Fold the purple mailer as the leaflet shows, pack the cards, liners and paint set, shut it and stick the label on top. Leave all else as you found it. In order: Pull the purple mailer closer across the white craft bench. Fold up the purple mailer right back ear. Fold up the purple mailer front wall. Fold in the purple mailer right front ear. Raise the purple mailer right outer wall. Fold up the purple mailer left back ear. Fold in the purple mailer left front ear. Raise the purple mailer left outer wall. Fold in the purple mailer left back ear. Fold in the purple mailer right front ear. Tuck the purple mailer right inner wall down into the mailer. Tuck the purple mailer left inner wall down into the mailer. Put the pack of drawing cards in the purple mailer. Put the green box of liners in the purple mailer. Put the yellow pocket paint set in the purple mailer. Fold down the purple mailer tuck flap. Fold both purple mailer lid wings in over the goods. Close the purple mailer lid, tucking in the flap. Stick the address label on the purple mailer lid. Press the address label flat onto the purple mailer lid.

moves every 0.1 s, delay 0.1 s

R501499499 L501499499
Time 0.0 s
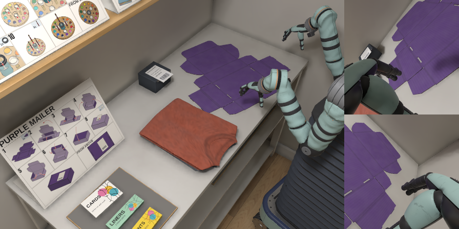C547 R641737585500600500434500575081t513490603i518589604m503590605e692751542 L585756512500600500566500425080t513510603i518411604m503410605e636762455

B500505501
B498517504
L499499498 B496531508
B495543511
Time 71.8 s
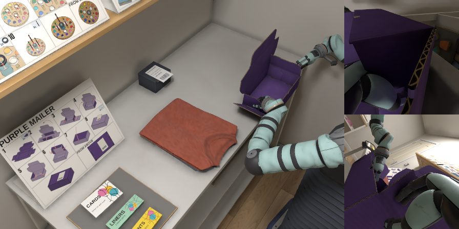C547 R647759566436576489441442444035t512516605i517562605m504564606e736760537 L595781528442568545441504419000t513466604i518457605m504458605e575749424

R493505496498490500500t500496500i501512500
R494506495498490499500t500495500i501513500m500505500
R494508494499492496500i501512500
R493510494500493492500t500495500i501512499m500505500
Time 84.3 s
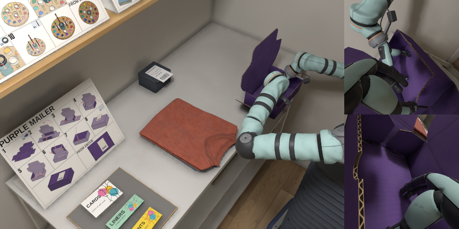C547 R623784551499600501400499491070t512497605i517580605m503579605e717753546 L606759515481597513445501417027t512480604i518441605m503441605e565730429

Rt502502500m500505502 L500498499498500498500
Rm500506501
hold
Le502506500
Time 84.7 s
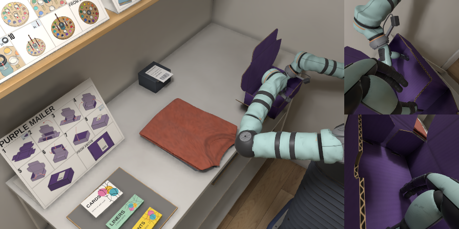C547 R623784551498600501400498491070t513498604i517580605m504580605e717753546 L607758513489599508444500417028t512481604i518441605m503440605e565728429

Le511523502
L500500501e522540504
Rt502502501m500506501 L500500501e531546506
Le536545509
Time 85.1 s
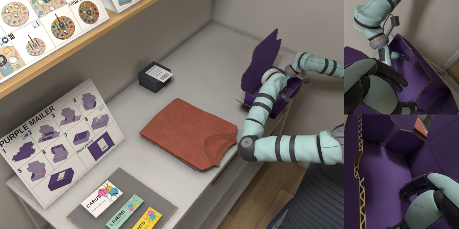C547 R623784551498600501400498491070t513498604i517580605m504580605e717753546 L607758514489599508444500417028t512481604i518441605m503440605e570738430

Le541542512
Rm500507501 Le546537515
Le550531517
Le553525519
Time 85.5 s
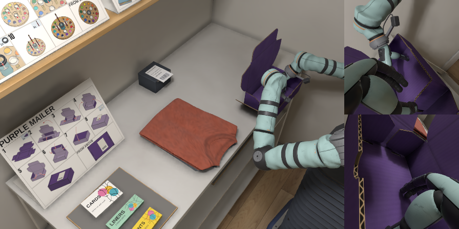C547 R623784551499600501400499491070t513498605i517580605m504580605e717753546 L607758514489599508444501417028t512481604i518441605m503440605e587756434

Le549517519
Rt501502500 Le529508512
hold
Rm499507501 L499499500
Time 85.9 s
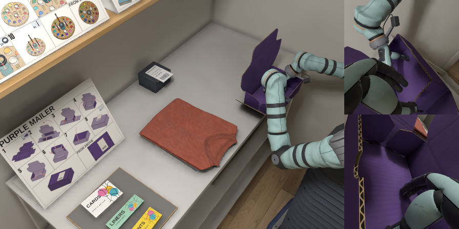C547 R623784551499600501400499491069t513499605i517580605m504580605e717753546 L607758514489599508444501417028t512481604i518441605m503440605e606764441

Rt501501500
hold
L501502493503499502500t500501500i500499500
L504506482506498506500e501514475
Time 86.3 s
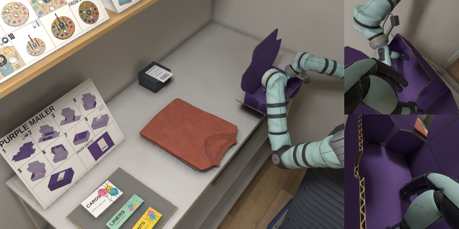C547 R623784551498600501400499491070t513498604i517580605m504580605e717753546 L607758513488599508445500417028t512481604i518441605m503440605e606764442

Rm499508501 L507509472509498510500m500499500e498518460
L508512466511498512500e499519448
Rt501501500 L508514466512498513500t500501500i500499500m500498500e501517442
L507516471512498513500m500499500e509514443
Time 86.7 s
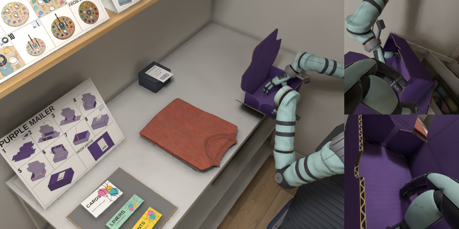C547 R623784551498600501400498490070t513498604i517580605m503580605e717753546 L610762501472593522447504415029t512482604i518440605m503439605e607771425

L503518479512499513500
L499520487512500513500
L497522492512500513500
L497523493512500514500
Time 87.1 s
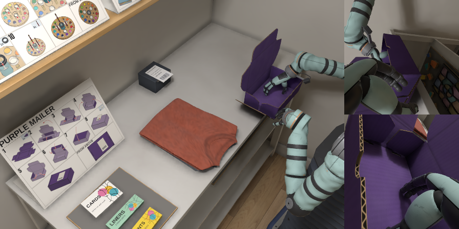C547 R623784551498600501400498491070t512498604i517580605m503581605e717753546 L610771493453580538447509416031t512482604i518439605m503438606e612776401

L497523493512501514500
L496523493512501514500
Rt502500501 L493520498510500512500
L487515505508500509500
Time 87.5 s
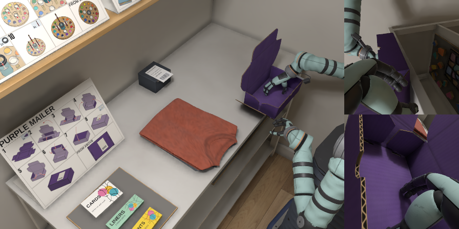C547 R623784551498600501400498491070t512498604i517580605m503581605e717753546 L608780490438560551444512418031t512482604i518439605m503438606e618774382

L482509511505501506500
L479503516
Rm500508500 L484495517502501497500
L493487515505503491500
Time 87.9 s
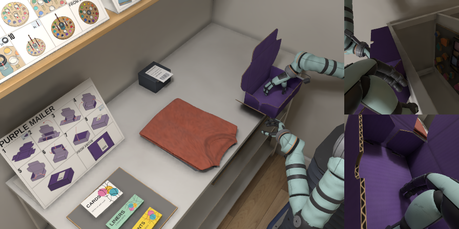C547 R623784551498600501400499491069t512499605i517580605m503580605e717753546 L601783496435552555443514419031t512482604i518439605m503438605e614773381

Rt502499499m500509500 L500485513506503486500
L504486511506502483500m500501500
L505488510505501483500
L505489510505501483500t500499500
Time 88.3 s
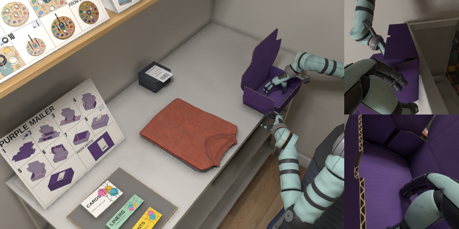C547 R623784551499600501400499491070t513498604i517580605m503580605e717753546 L602777501449560562445533423031t512482604i518439605m503439605e608772385

L504491511504501482500i500501500
L503492512502502482500m500501500
Rt502499500 L503492512501503482500
L502492512500503482500
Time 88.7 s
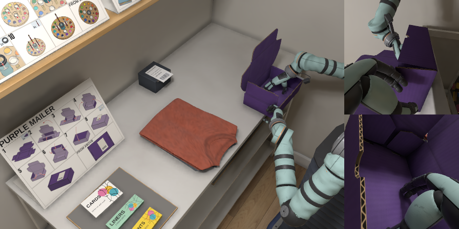C547 R623784551499600501400499491070t513498604i517580605m504581605e717753546 L604774506468568566455550426029t512482604i518439605m503440605e604772389

L501488511497500486500t500498500i500501500m500501500
Rm500509501 L501481508493494492500t501492498i500504499m500503499
Rt502500501 L501476505490490496500t501486496i500508498m500505498
L500473504489487499500t502479494i499512497m500508498e520510536
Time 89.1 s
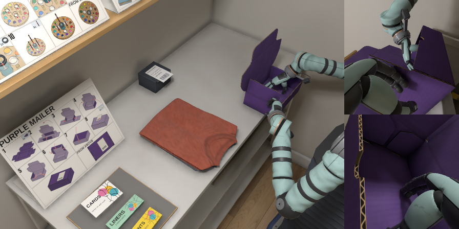C547 R623784551498600501400498491070t513498604i517580605m504580605e717753546 L605768510479577560468552421022t513478604i518444605m503442605e602772397

L500475504492490499500t500504501i500497501m500499500e515506533
L500481504496496499500i500492502m500496501
Rt502499500m499510501 L501489506500504499500t499516504i501486503m500493502
L503495508505511498500t499506502i501492502m500498501
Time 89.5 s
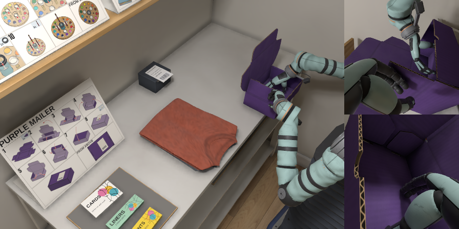C547 R623784551499600501400499491069t513499605i517580605m504581605e717753546 L606759511475583550476545414019t513475603i517444605m503443604e607774409

L503500508508514497500t500506501i501490501m500496501
Rm499510500 L502501508508515496500t500501500i500494500m500499500
L502502508506514497500t500505500i500490500m500495500
Rt503499500 L501504507503512497500t500502500i500492500m500498500
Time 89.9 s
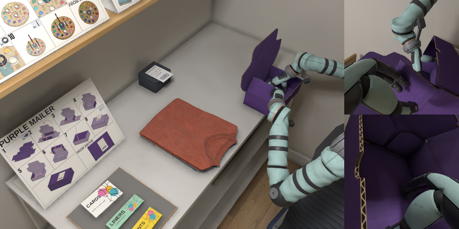C547 R623784551498600501400498491070t512498605i517580605m503580606e717753546 L607759515490578562462555426029t513481605i518439605m503440605e598770407

L501505507501511497500t500505500i501490500m500496500
L502505507501510498500t500502500
L502506507500510498500t500506500i501490499m500495500e486490504
Rt503499499m500511500 L502507507498509497500t500502500m500497500
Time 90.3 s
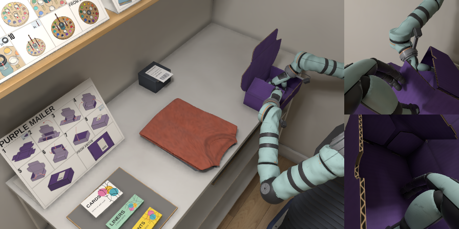C547 R623784551499600501400499490070t513498605i517580605m503580605e717753546 L609761517504576565452558434038t513485605i518432605m503436605e589764406

L502508507496508498500t500506500i501491499m500495500
Rt503498499 L503511507493506498500t500503500i500495500m500497500
L503511507489505499500t500507500i500494500m500494500
L502510506486505500500t500502500i500499501m500499500
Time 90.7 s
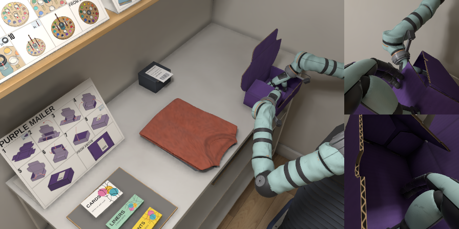C547 R623784551498600501400498490070t513498604i517580605m504581605e717753546 L610765520513580558447555435050t512490605i518423605m503431605e584760410

L501510505484505501500t501503500i500502501m500497500
Rt502499501m499511500 L501510504482505502500i500502501m501500500
L500510504482504502500i500505500m500501500
L499510503483503502500i500505500
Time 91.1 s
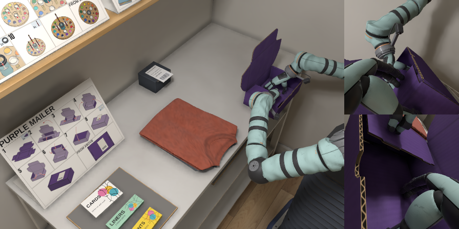C547 R623784551498600501400498491071t513498604i517580605m504582605e717753546 L611770521515592535441537428055t513494605i518423606m504429605e578753419

L499509501486502502500m499500500
Rm499508500 L500508500489502503500t500493500i500501500m500502500
Rt501500500i500499500m500504500 L499508499492501504500
Rt500505501i500496501m500499501 L498507499494500504500
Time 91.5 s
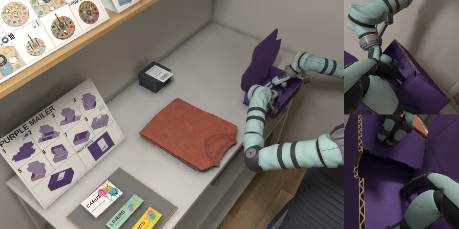C547 R623784551499600501400499491071t513498605i517580605m503583605e717753546 L610774521513598517438521425050t513491605i518428605m503429605e575747427

Rt500510501i500493501m500496501 L498506499495500504500
Rt500512501i500493501m500495501 L499505499496500503500
L499506498497500502500t500495499i500504500m500506500
Rt500513501i500493501 L498506498
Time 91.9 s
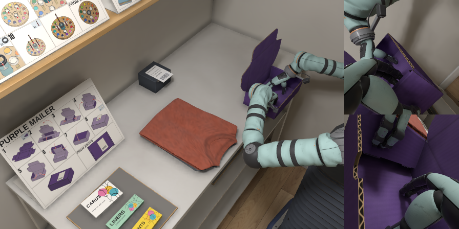C547 R623784551499600500400499491070t513498605i517579606m503582605e717753546 L610777520508599510437513423046t513487605i518427605m503430605e574745429

L499504499497500503500i500504500
L500503500494500505500t500496500i500504500m500505500
L501503502492500506500t500496500i500504500m500505500
L501504502490500508500m500505500
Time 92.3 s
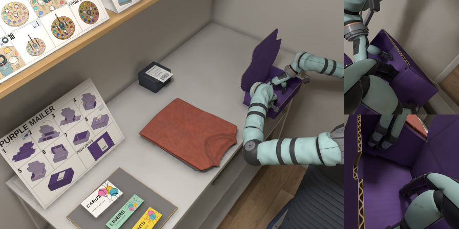C547 R623784551499600500400499491070t512498605i517578606m503582605e717753546 L609779519503600504436505423036t513482604i518433605m503435605e574743431

L501504502490500508500t500496500i500504500m500505500
L501503502492500507500t500496499i500504499m500505500
L500501500t500494499i500504499
L498500498500500500500t500492498i500504499m500504500
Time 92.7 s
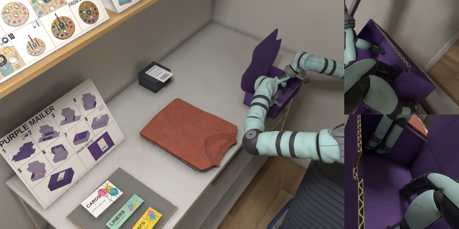C547 R623784551499600500400499491069t512498605i517578606m503582605e717753546 L609780520492599491437488423029t513480604i518437605m503439605e574738438

L497500498504500496500t500492499i500504500m500504500
L497499498508499493500t500492499i500504500m500505499
L497499497510500492500t500492498i500505499m500507498
Rt501513501 L497499496511500491500t500491498i499507499m500509498
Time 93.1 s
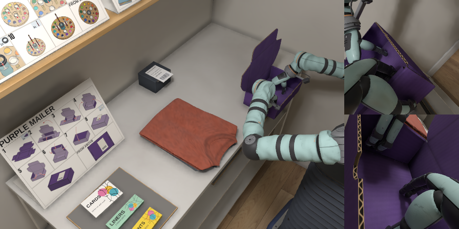C547 R623784551499600500400499491069t512498605i517578606m503582605e717753546 L609780519499600499437499423024t513476604i518439605m503439606e573740434

L497500496511500491500t501490497i499508498m500510497
L497500496510500491500t501490497i500508498
L496500497509500492500t501490497i500509498m501511497
L497499497509500493500t501490498i500510498
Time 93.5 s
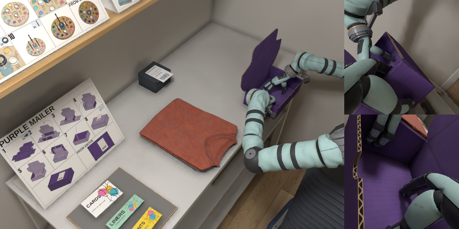C547 R623784551499600500400499491069t513499605i517578606m503582605e717753546 L608780518512598514438519424020t513473603i518440605m503440606e574747425

L497499497506499495500t501490497i500511497m501512496
Lt501489497i499512497m500513495
Li499513497
Lt502489496i499514496m500514494
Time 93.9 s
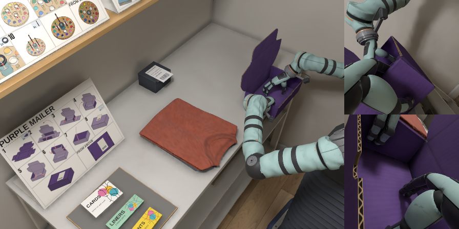C547 R623784551499600500400499491069t513499605i517578606m503583605e717753546 L608780518517596521439527425019t513471603i518440605m503440607e576750421

Lt502488496i500514496
Lt502487496i500513496m501513495
Lt502485495i500514496m501513495
Lt502484494m501513495
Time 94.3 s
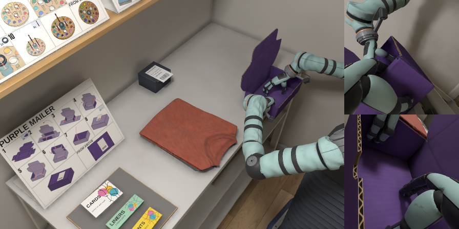C547 R623784551499600500400499491069t513499605i517578606m503582605e717753546 L608780518517596521439527425014t513470602i518444604m503444605e576750421

L500498500500500499500t502483494i499514496
L500498501496501498500t502482493m500512495
L499499502491501496500t502485494i500510497m500510496
L500499503487501494500t502488496i500505499m500507498
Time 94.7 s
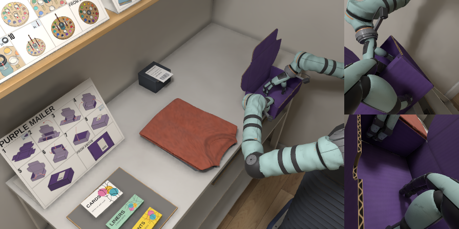C547 R623784551499600500400499491068t512499605i517578606m503582605e717753546 L607780517519597516439525425004t513467602i517450603m504450603e575749422

L500500504486501493500t502490497i500504499m500505498
L499501504485502493500t502492497i500503499
L499501504485502494500t501492497i500502499m500504498
L500501503486501494500m500503499
